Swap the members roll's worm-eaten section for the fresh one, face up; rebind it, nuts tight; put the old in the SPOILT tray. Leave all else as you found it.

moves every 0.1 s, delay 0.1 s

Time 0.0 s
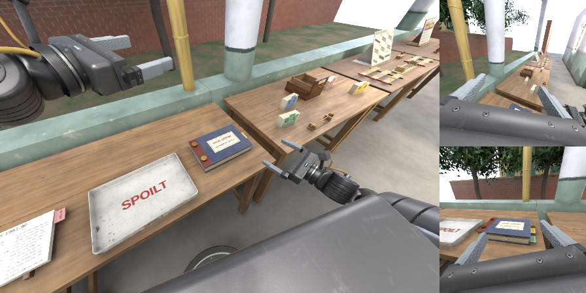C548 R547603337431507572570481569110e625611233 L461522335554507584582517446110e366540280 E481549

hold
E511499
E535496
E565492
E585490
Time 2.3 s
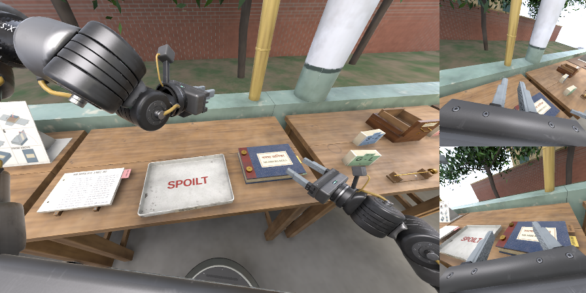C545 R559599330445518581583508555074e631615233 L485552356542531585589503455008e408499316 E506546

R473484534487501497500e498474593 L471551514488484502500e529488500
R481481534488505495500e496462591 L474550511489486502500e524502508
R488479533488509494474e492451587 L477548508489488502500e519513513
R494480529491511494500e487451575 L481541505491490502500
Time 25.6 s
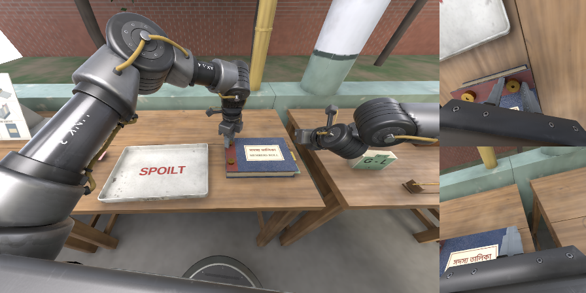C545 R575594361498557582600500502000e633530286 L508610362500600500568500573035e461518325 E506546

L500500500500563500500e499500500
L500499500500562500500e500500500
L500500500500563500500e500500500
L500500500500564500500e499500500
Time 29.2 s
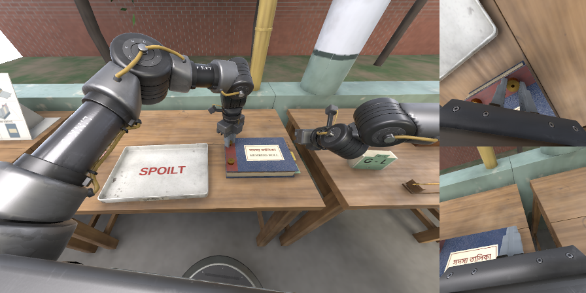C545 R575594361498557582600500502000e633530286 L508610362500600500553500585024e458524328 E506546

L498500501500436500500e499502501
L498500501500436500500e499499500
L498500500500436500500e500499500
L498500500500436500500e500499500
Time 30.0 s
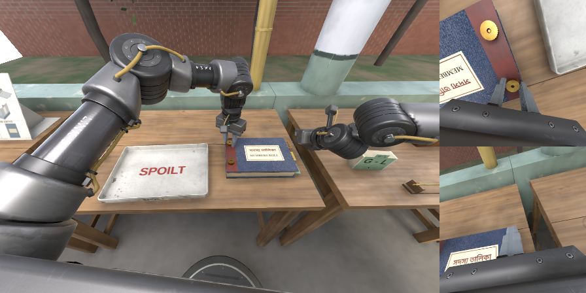C545 R575594361498557582600500502000e633530286 L508610362500600500411500546034e458524328 E506546

hold
L500500500
hold
hold
hold
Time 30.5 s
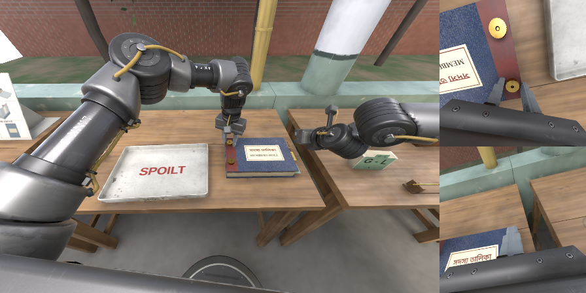C545 R575594361498557582600500502000e633530286 L508610362500600500410500543034e458524328 E506546

L500500500500525500500
L500500500500550500500e505487495
L500499500500562500500
L500499500500563500500
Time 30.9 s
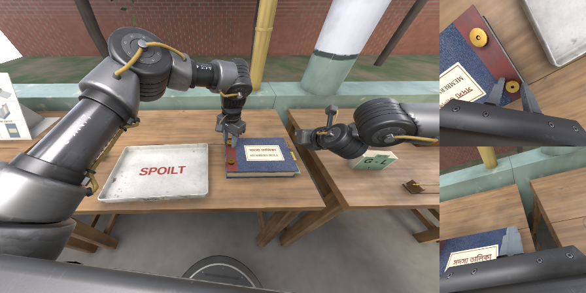C545 R575594361498557582600500502000e633530286 L508610362500600500445500584034e459521326 E506546

L500500500500563500500
L500500500500563500500e503493496
L499499500500563500500e500496498
L500500500500563500500e499500500
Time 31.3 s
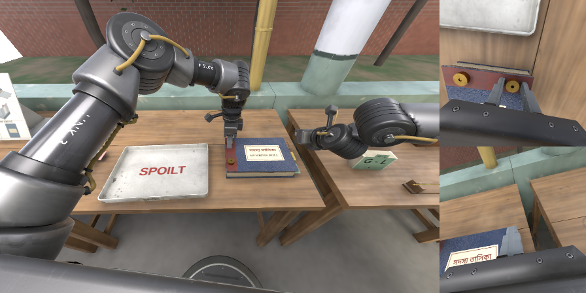C545 R575594361498557582600500502000e633530286 L508610362500600500530501595034e461517325 E506546

L500500500501563500500e499499500
L500500500500563500500e499500500
L499500500500563500500e499500500
L500500500500562500500e499502501
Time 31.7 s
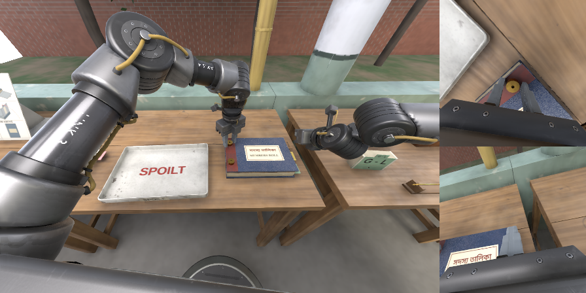C545 R575594361498557582600500502000e633530286 L508610362500600500593500538034e461517325 E506546

L500500500500564500500e499501500
L500499500500563500500e500500500
L500500500500563500500e500500500
L500500500500563500500e500499500
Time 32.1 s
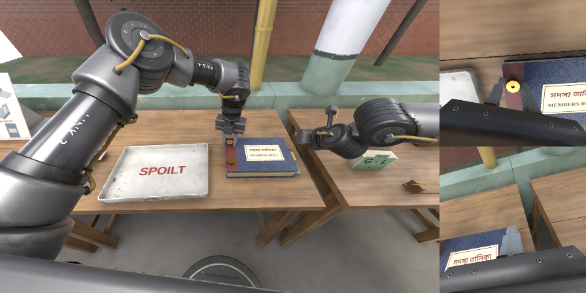C545 R575594361498557582600500502000e633530286 L508610362500600500588500452034e461518325 E506546

L500500500500564500500e500500500
L500499500500563500500e499500500
L500500500500563500500e500500500
L500500500500563500500e500498499
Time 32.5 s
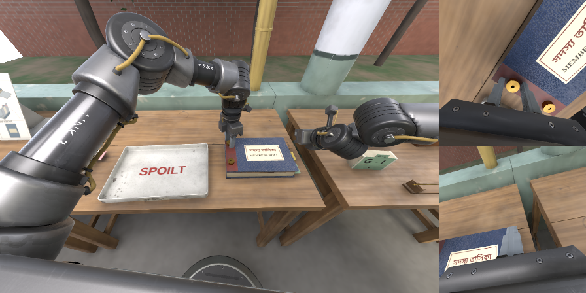C545 R575594361498557582600500502000e633530286 L508610362500600500518500402034e461518325 E506546

L500500500500564500500e500498499
L499500500500563500500e500498499
L499500500500562500500
L500500500500559500466
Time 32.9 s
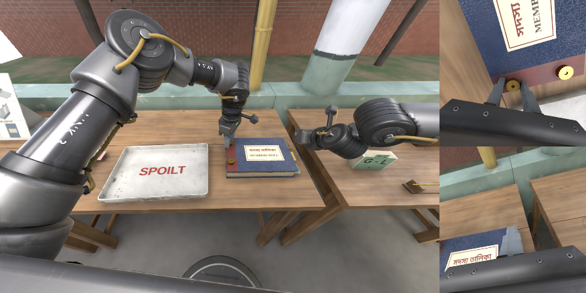C545 R575594361498557582600500502000e633530286 L508610362500600500435500424034e461516324 E506546

L500499499500539500500
hold
hold
L500499499500496500500
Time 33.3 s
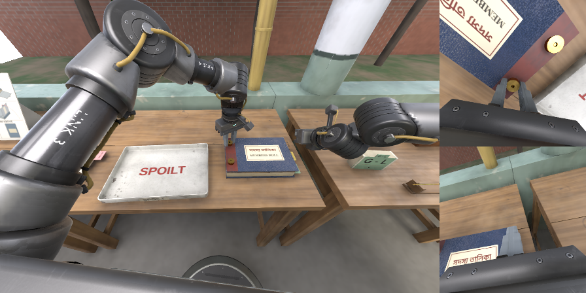C545 R575594361498557582600500502000e633530286 L508610362500600500413500451025e462514322 E506546

L500499499500475500500
L500499499500452500500
L500499499500439500500
L501499499500436500500
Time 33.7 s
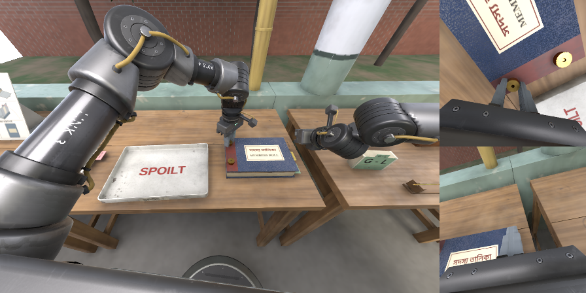C545 R575594361498557582600500502000e633530286 L508610362500600500451500413025e461517324 E506546

L501499500500436499500
L501499500500436499500
L501499500500435499500
L501499500500435499500e497511505
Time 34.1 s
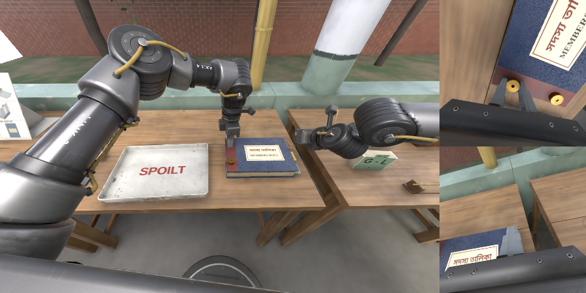C545 R575594361498557582600500502000e633530286 L508610362499600500536500407025e459523327 E506546

L501499501500436499500e499504502
L501499501500436500500e500501500
L500499501501436500500e499500500
L500499501501435500500e499500500
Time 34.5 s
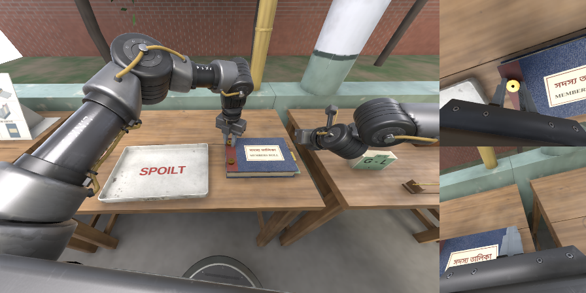C545 R575594361498557582600500502000e633530286 L508610362500600500595500469025e459524328 E506546

L500499502501435500500e499500500
L500499502500436500500e500500500
L499499502500437500500e500497499
L499499502501436500500e499499500
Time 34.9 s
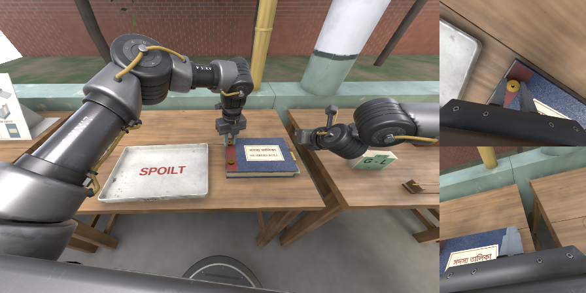C545 R575594361498557582600500502000e633530286 L508610362500600499584500554025e459524328 E506546

L499499501501435500500e499501501
L498499501500435500500e500501501
L498499501500437500500e501499500
L498499501500437501500e500499499
